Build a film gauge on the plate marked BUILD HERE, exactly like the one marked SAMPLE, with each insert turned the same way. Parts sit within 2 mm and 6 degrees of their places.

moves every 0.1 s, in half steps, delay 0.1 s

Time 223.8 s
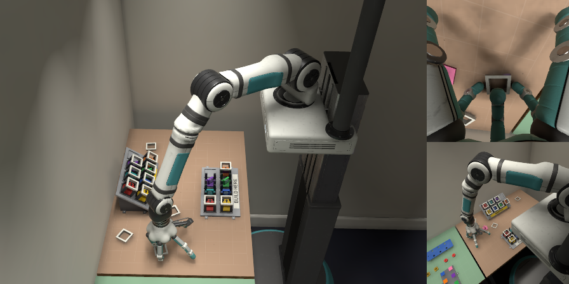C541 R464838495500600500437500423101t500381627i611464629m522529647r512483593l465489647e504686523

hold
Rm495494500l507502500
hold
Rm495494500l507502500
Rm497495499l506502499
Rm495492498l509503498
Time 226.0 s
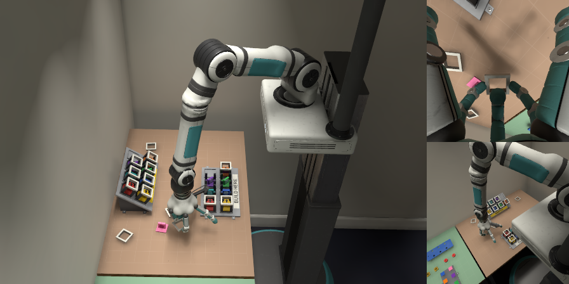C541 R483825517499600500471499404097t500381627i611464629m517525648r512483593l470492648e506665531

R576478588502444499500
R576480588499442498500
R576484588499442498500
R577490590502446499500
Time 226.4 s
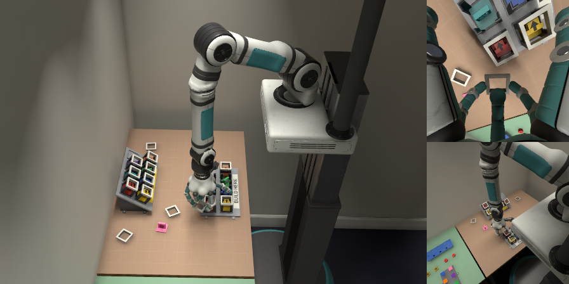C541 R500821537500600499515499401097t500381627i611464629m517525648r512483593l470492648e506657539

R575494591503448501500
R574496587500454500500
R568498579500462500500
R551508558502474499500
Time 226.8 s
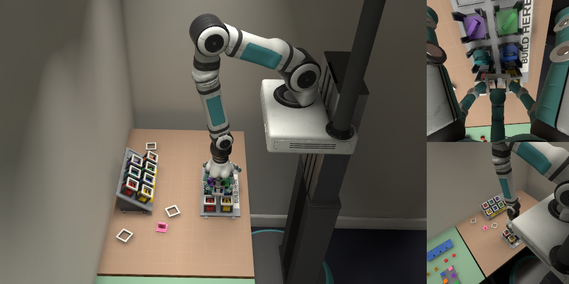C541 R514820554500600499547499412097t500381627i611464629m517525648r512483593l470492648e501657551

R535516537502486499500
R517510518500494500500
R507502506
hold
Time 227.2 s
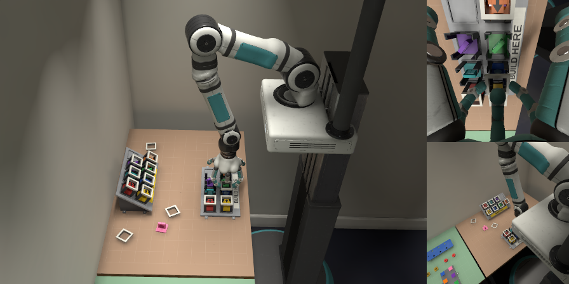C541 R521822563500600499559499419097t500381627i611464629m517525648r512483593l470492648e497661559

hold
R502506504501502502500
R503512507501506502500
R503514505
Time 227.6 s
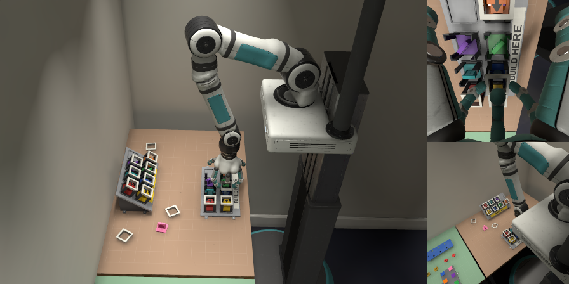C541 R522823563500600500558500419097t500381627i611464629m517525648r512483593l470492648e497662558

R502514504
R501510502
R503508501
hold
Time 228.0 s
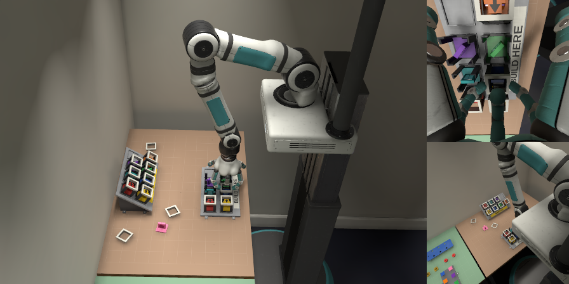C541 R522826563500600500556500417097t500381627i611464629m517525648r512483593l470492648e495666559

hold
hold
Rm504506500l495498500
Rm504505499l493498500
hold
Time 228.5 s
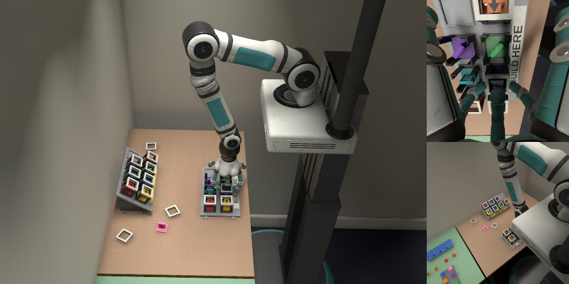C541 R522827563500600500556500417098t500381627i611464629m518526648r512483593l469492648e495666558

Rm504505500l495498500
Rm502502500l499499500
Rm501500500l501499499
hold
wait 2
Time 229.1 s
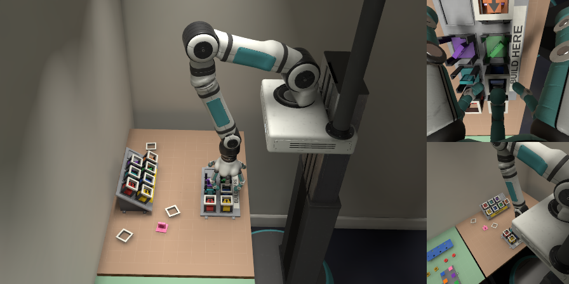C541 R522827563500600500556500417102t500381627i611464629m522530647r512483593l465489647e495666558

R501486502
R496474506
R471474531500498500500
R437482558
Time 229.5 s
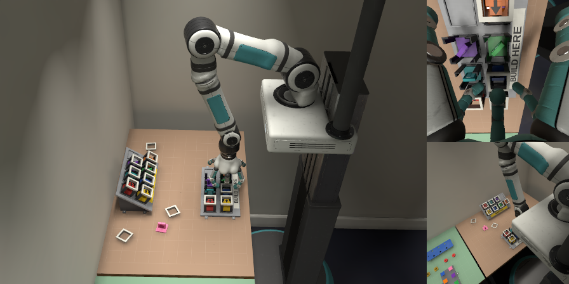C541 R521823564500600500557500418101t500381627i611464629m522530647r512483593l465489647e496663559

R417494576500498500500
R411502583500496500500
R408506583500496500500
R408506583500496500500
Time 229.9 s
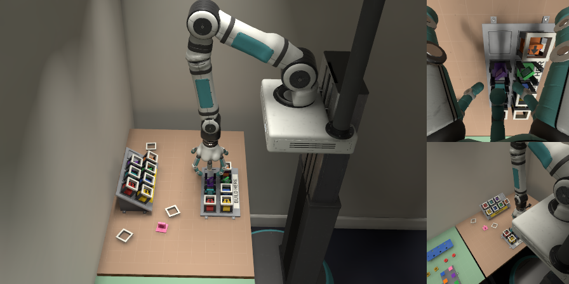C541 R502823581500600500558500419101t500381627i611464629m522530647r512483593l465489647e497658580

R408506583500494500500
R406506583
R406506583500496500500
R408506583501494502500
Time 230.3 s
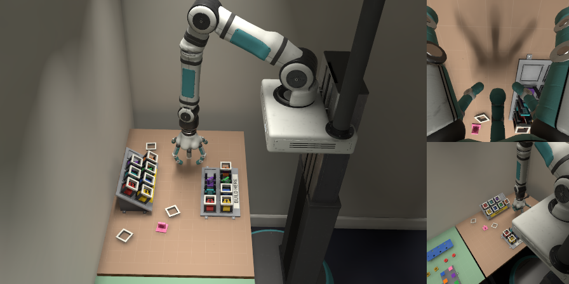C541 R481824599501600500561499421101t500381627i611464629m522530647r512483593l465489647e498661594

R409508584501494502500
R409508584501494502500
R408506583
R409506580501496502500
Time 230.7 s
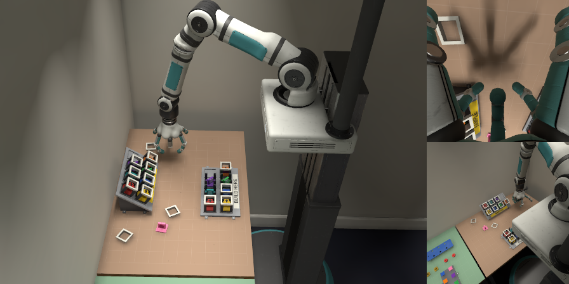C541 R460826618500600499565500424101t500381627i611464629m522530647r512483593l465489647e498669603

R415506577500496500500
R426506568
R444510550503498501500
R464514532
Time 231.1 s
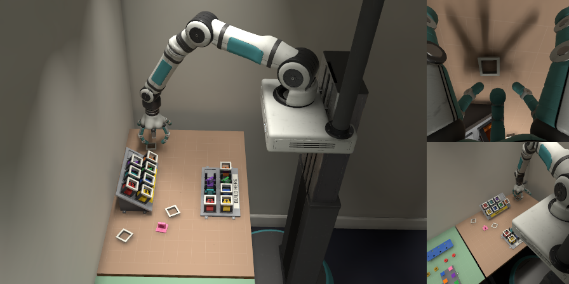C541 R442828634501600499566499425101t500381627i611464629m522530647r512483593l465489647e496682609

R484508514
hold
R502498499
hold
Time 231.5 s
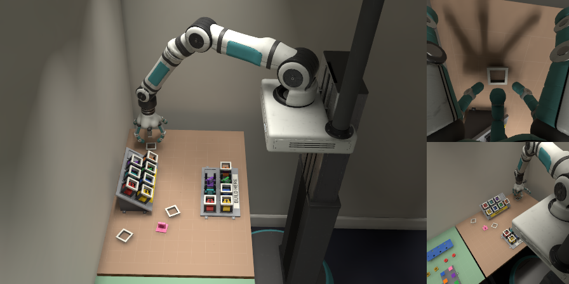C541 R438830637501600500567500425101t500381627i611464629m522530647r512483593l465489647e496688610

R502502499
R501518497
R501534497
R502534499
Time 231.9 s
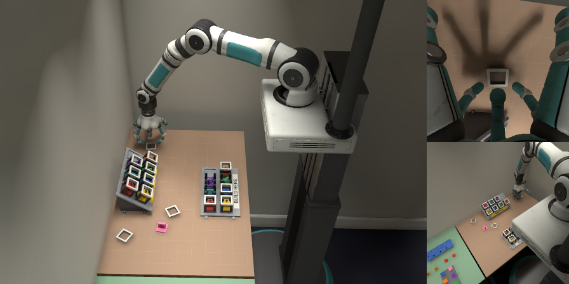C541 R438833636501600500567500425101t500381627i611464629m522530647r512483593l465489647e496689610

R502526499
R502514499
hold
hold
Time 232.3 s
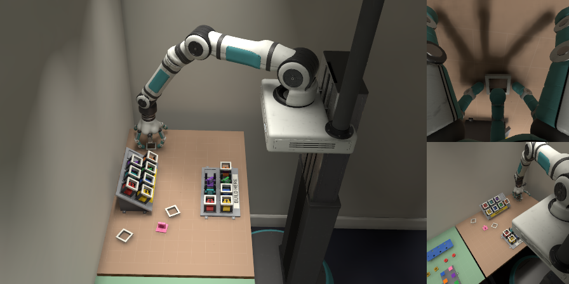C541 R438838636500600500567500425101t500381627i611464629m522530647r512483593l465489647e495695611

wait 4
R501496497
hold
R502498499
hold
Rm496494500l507502500
hold
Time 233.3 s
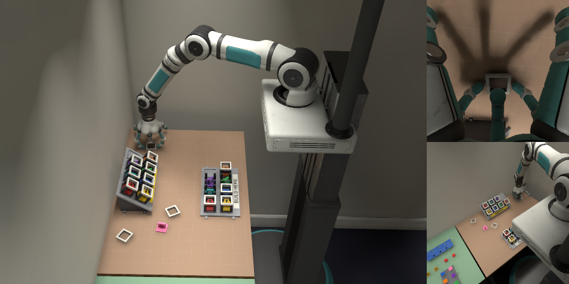C541 R438838636500600500567500425101t500381627i611464629m521530647r512483593l465489647e495695610

Rm496494500l507502500
Rm496495499l506501499
Rm494493499l509502499
Rm494493498l509503498
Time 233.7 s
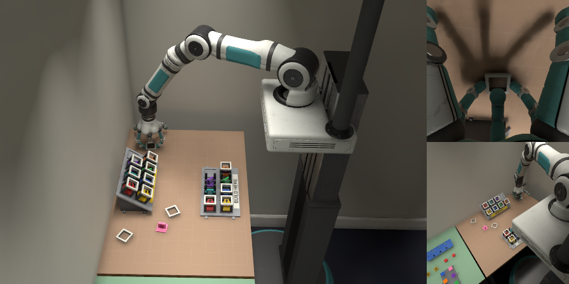C541 R438838636500600500567500425097t500381627i611464629m518525648r512483593l471490647e495695610

Rm493492498l509504498
Rm491491496l511506496
Rm490491495l511508495
Rm490492495l511509495
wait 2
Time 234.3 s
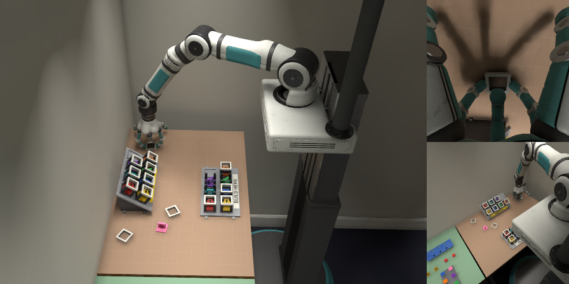C541 R438838636500600500567500425097t500381627i611464629m518523648r512483593l472490648e495695610

R502488499
R507474497
R525458484
R550452466498502501500
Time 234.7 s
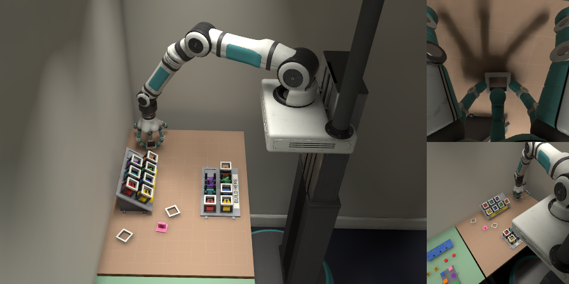C541 R439835636500600500566500425097t500381627i611464629m518524648r512483593l472491648e495692610

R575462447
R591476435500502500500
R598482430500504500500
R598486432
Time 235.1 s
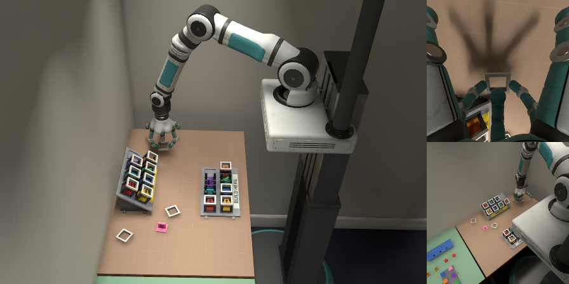C541 R456827624499600500565501424097t500381627i611464629m518524648r512483593l472491648e497675607

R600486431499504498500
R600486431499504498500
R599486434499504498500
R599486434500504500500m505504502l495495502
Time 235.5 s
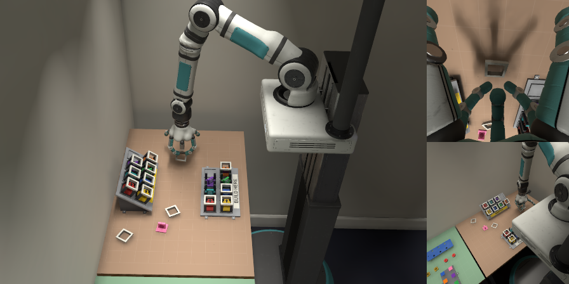C541 R478824609499600500563500422090t500381627i611464629m510517644r512483593l481497644e499663602

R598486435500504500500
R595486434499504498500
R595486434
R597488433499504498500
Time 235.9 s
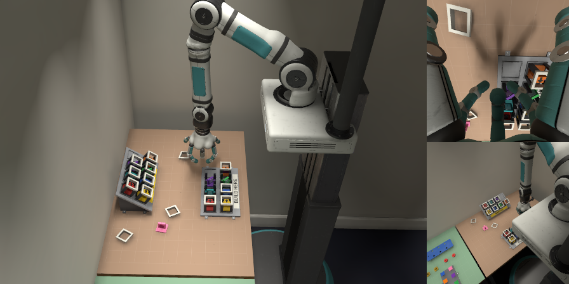C541 R499822594500600500560500420094t500381627i611464629m515521647r512483593l476492646e500657595

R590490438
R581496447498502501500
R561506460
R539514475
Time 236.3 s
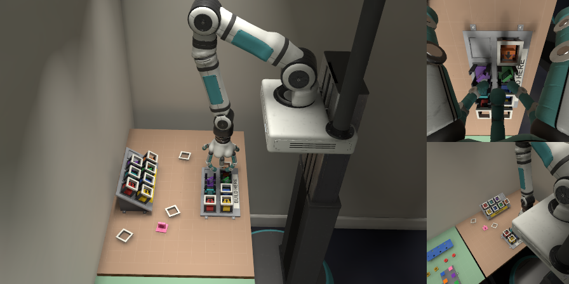C541 R518820581500600500559500419094t500381627i611464629m515522647r512483593l475492647e498657585

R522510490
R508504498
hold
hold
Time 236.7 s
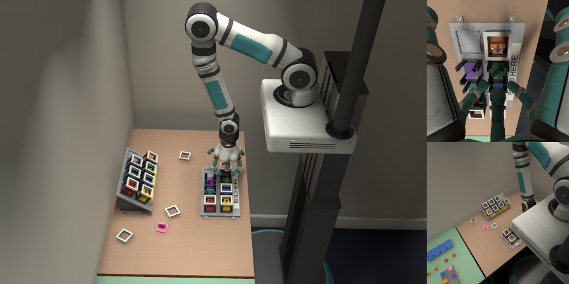C541 R521822578500600500559500419094t500381627i611464629m515522647r512483593l475492647e496661581

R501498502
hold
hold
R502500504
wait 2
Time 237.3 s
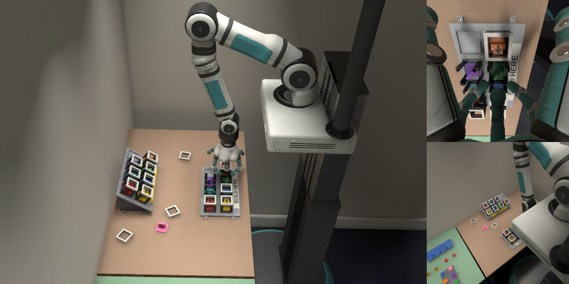C541 R521822579500600500559500419094t500381627i611464629m515522647r512483593l475492647e496661581

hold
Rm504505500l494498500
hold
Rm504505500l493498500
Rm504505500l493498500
